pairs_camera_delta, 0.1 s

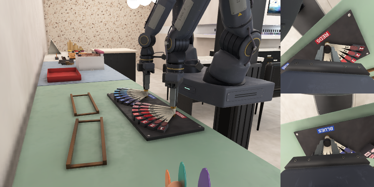R 30 -37 1081, -1 96 27, 26 26 -93, 24. L 129 33 840, -1 96 27, -36 25 -90, 24. Base. Camera 330, 1 -96 -27

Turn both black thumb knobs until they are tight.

R: position x=+0 y=+0 z=+0 rotation rx=-0.2 ry=+25.4 rz=+6.7 grip=+12 | L: position x=-1 y=+0 z=+0 rotation rx=-0.2 ry=+24.3 rz=+6.9 grip=+12 | base forward=+0 left=+0 turn_left=+0.0
